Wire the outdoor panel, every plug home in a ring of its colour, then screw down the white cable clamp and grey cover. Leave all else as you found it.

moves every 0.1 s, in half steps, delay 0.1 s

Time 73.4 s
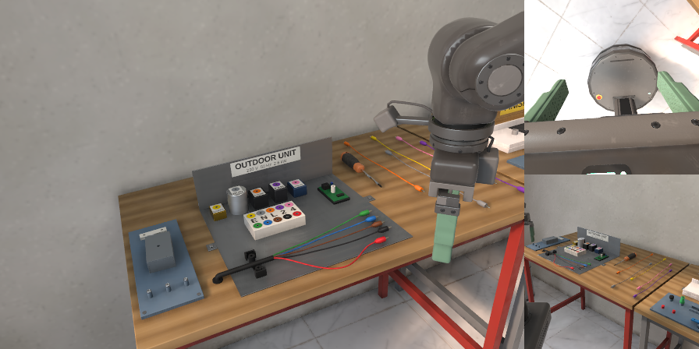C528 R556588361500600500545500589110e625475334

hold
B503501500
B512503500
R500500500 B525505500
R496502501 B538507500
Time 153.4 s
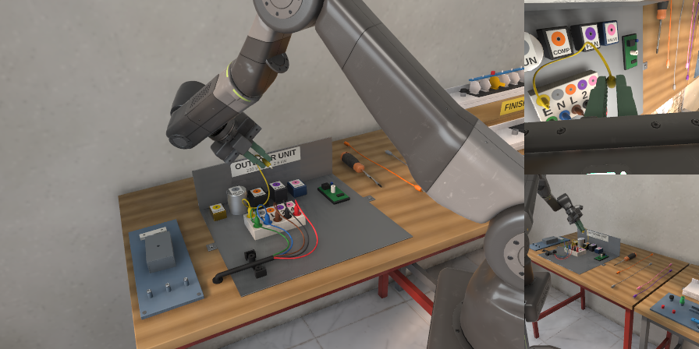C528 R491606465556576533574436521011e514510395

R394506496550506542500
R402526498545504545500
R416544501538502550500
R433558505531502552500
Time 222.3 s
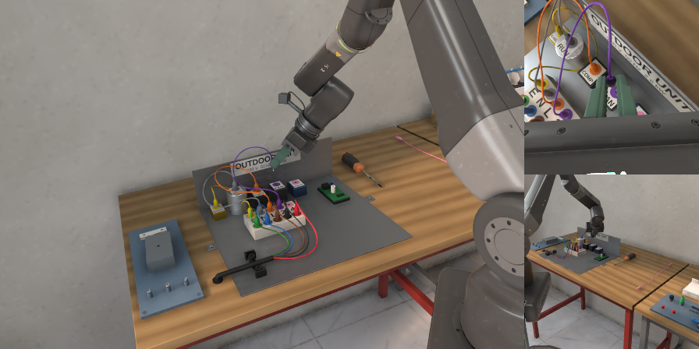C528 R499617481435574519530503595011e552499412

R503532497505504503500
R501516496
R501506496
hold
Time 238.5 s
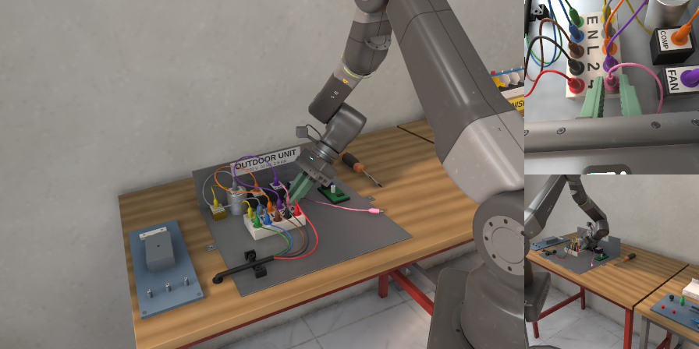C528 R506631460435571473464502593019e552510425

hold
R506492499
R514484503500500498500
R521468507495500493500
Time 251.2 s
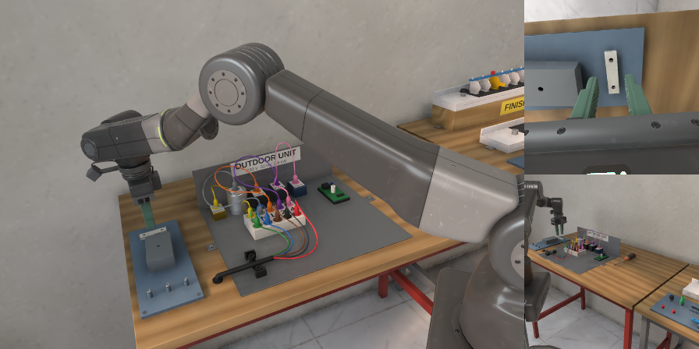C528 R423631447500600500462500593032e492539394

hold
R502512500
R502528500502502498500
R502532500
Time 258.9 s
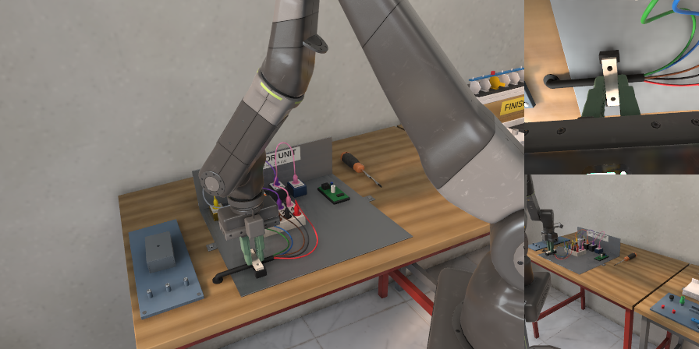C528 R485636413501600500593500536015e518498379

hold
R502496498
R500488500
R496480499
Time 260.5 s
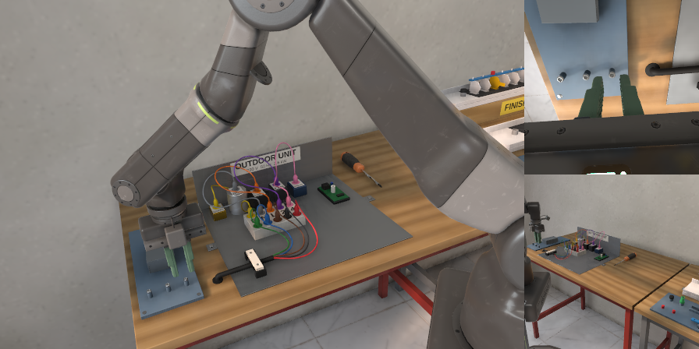C528 R451631401500600500593500536020e507505369

hold
hold
R502508500
R502518500
R502522500
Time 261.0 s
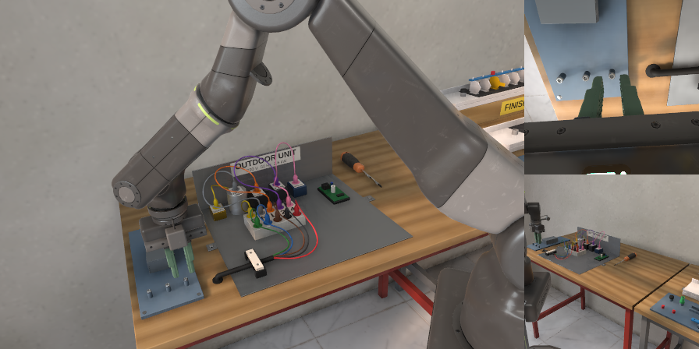C528 R451632401500600500593500536020e506506369

R502516500
R502510500
R502506498
hold
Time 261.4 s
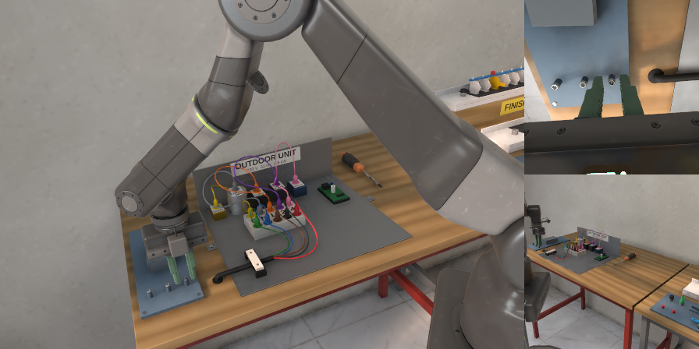C528 R451635401500600500593500536020e504508370

hold
R502498500500500500480
hold
hold
hold
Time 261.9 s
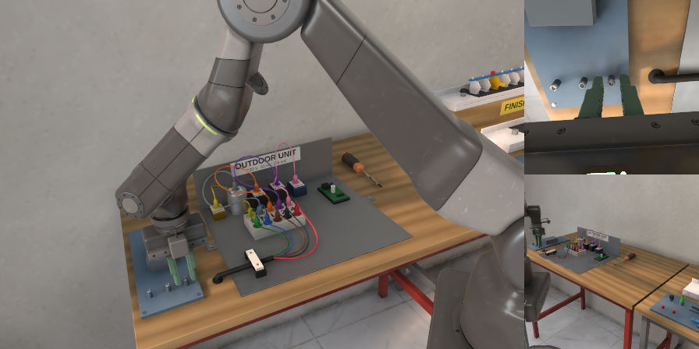C528 R451636401500600500593500536016e504508370

hold
hold
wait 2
R502492500
R502484500
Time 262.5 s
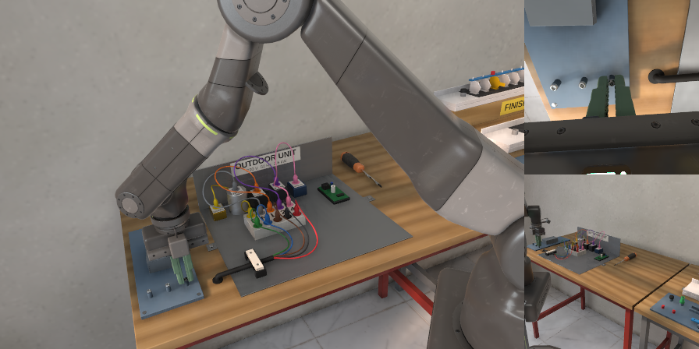C528 R451636401500600500593500536008e504508370

R502478500
R502478498
R502478500
R508478502
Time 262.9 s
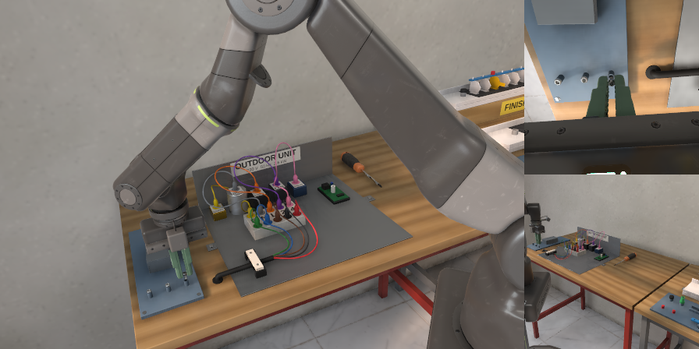C528 R451632401500600500593500536008e506506369

R523478509
R539476519
R559478530
R577484538
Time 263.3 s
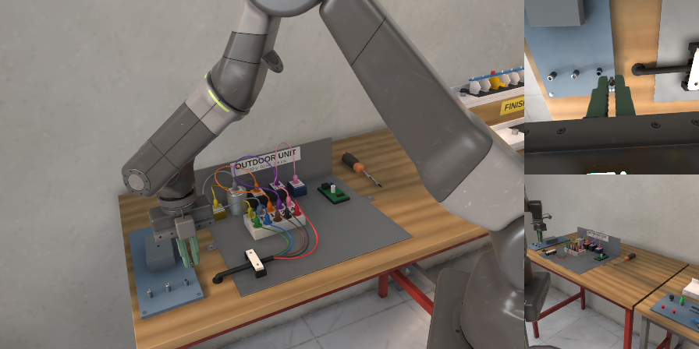C528 R457627404500600500593500536008e510502370

R589486543
R589488543
R579496539
R567502532
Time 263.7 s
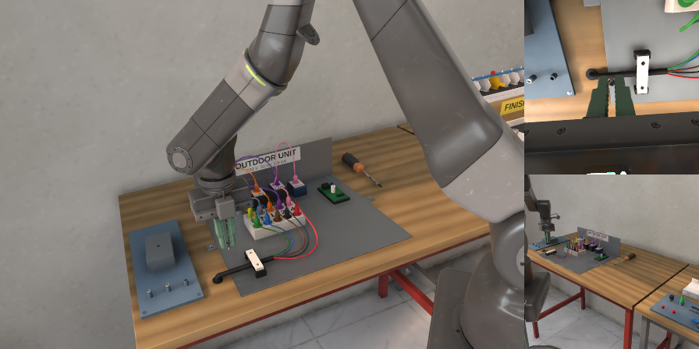C528 R475624413499600500593501535008e520496374

R546510523
R526516512
R512518503
R504512501
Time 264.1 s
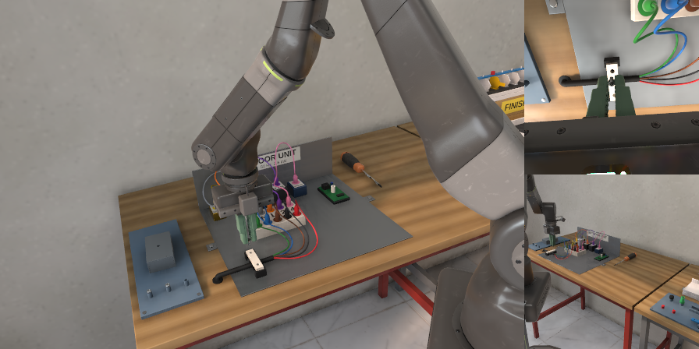C528 R483627417500600500593500536008e523494378

R502506500
hold
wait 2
R500500498
R500506498
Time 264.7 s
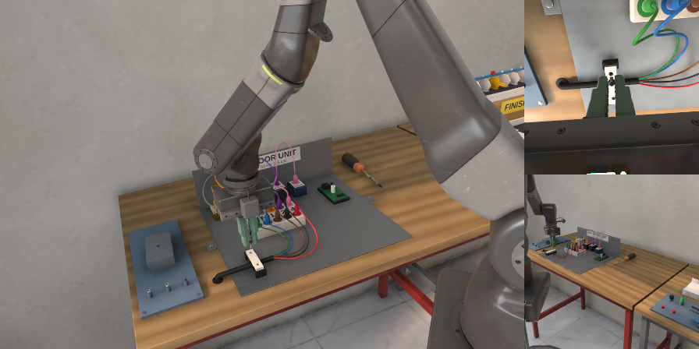C528 R483629418500600500593500536008e522495379

R501510496
R500510498
R500510498
R500510500
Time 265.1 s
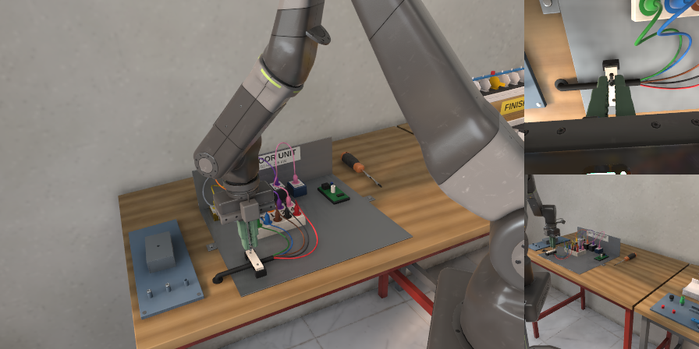C528 R483631417500600500593500536008e521496379

R500510498
R502508498
R502508498
R502508500
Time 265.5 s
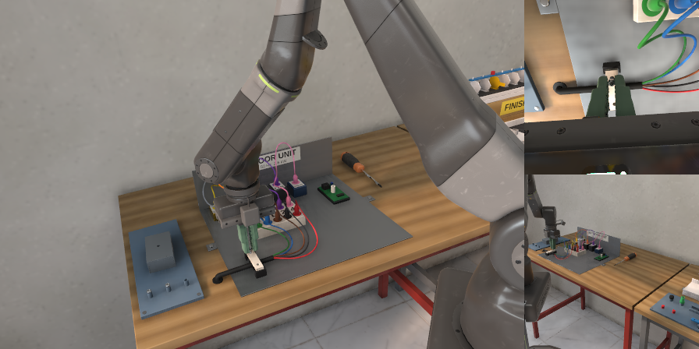C528 R483633417500600500593500536008e520498380

R500506500
R500502500
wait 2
R500500500
R500498498502500500510
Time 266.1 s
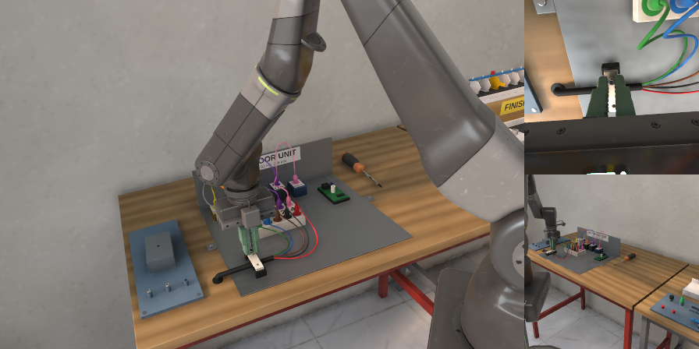C528 R483634417500600500593500536008e519498380

hold
hold
hold
hold
R502492498
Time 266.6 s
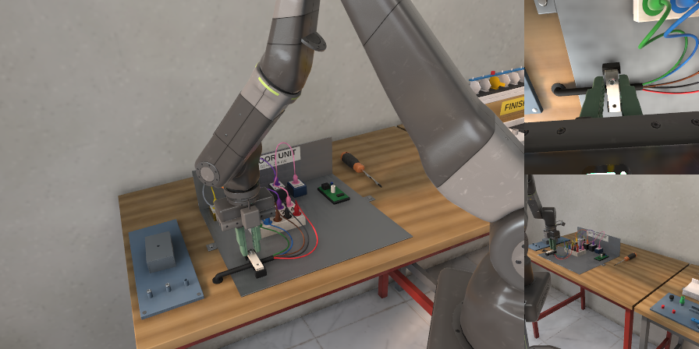C528 R483634417500600501593500536018e519498380

R498484498
R484476490
R463474481
R437476469
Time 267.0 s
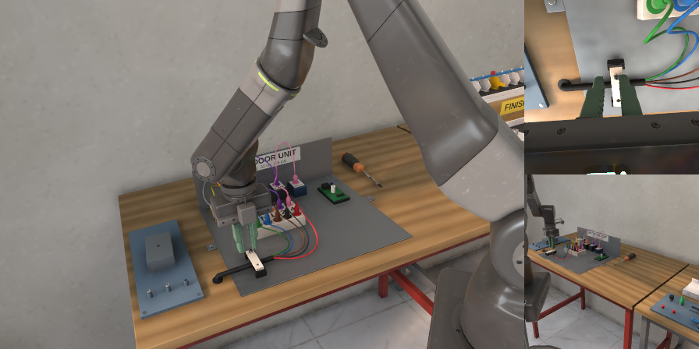C528 R481630416500600501593500535018e520497379

R417482461
R404486454
R400488451500498500503
R402492453
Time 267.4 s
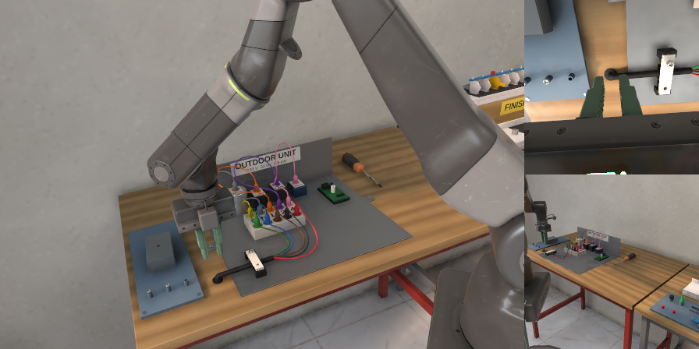C528 R462627407500600501593499536018e515499373

R409498457
R430506466
R452516475
R476520486
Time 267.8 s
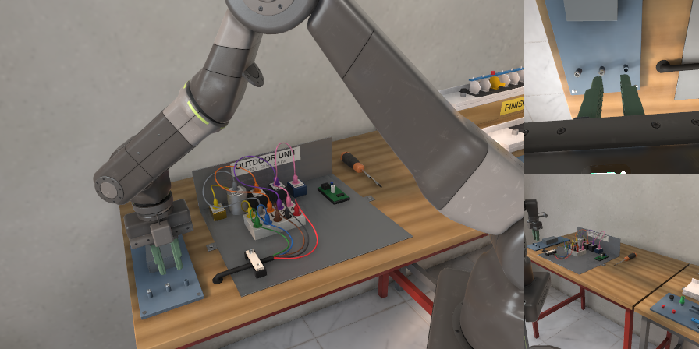C528 R445627399501600501593499536021e506505367

R493518496
R500510500
hold
hold
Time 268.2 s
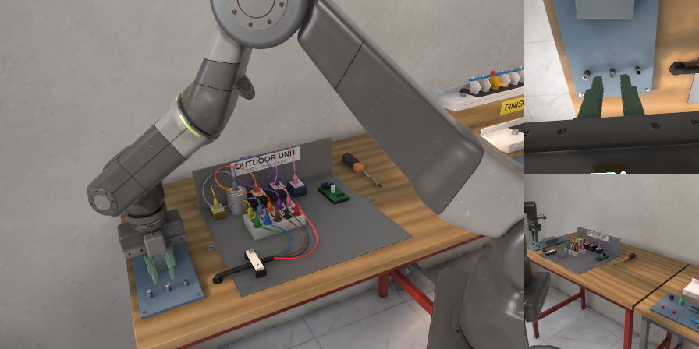C528 R442631398500600501593499536021e502509367

hold
R503510503498502502500
R503520503
R503522503
R502516500
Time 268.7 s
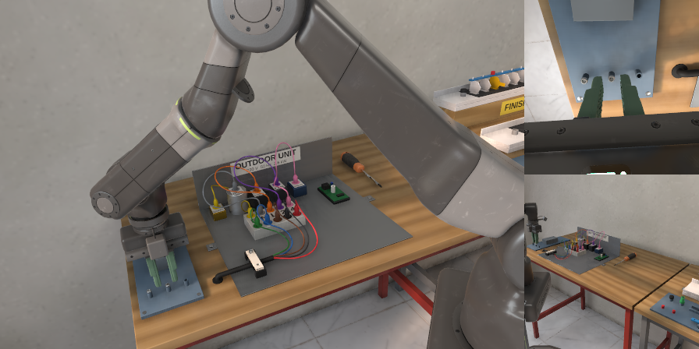C528 R442634398500600500593500536021e502510367

R502510500
R502504500
hold
R502500500500500500479
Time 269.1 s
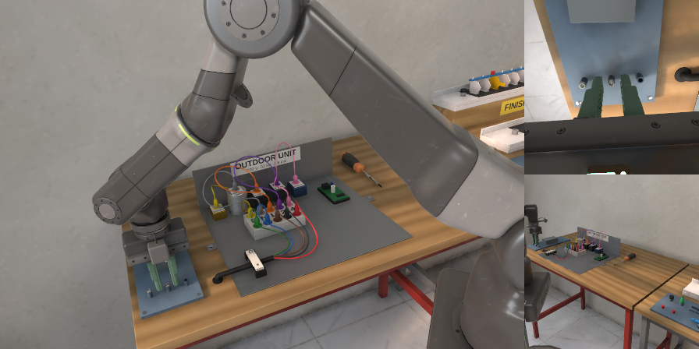C528 R442636398500600500593500535021e500511368

hold
hold
hold
hold
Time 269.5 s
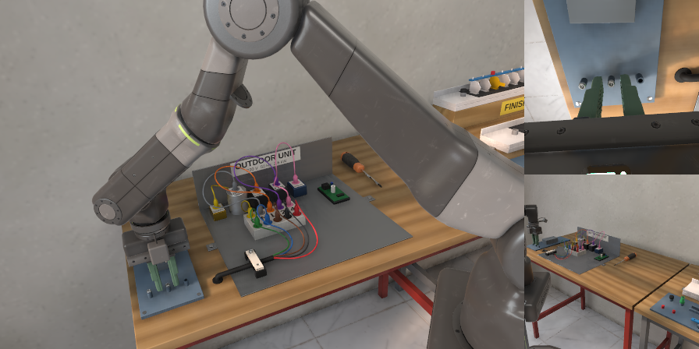C528 R442636398500600500593500536011e500511368

hold
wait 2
R502492498
R502484498
R502478500
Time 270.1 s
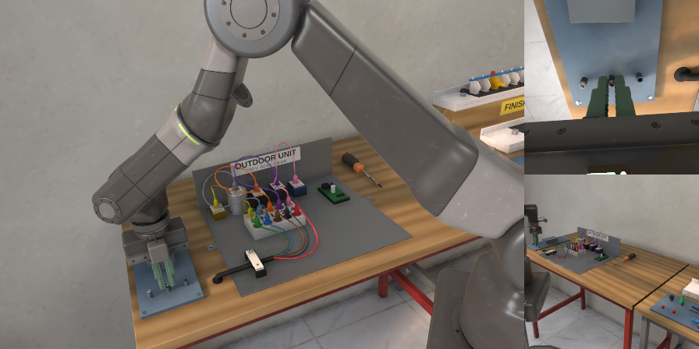C528 R442636398500600500593500535008e500511368

R502476500
R504476501
R512478503
R533476508
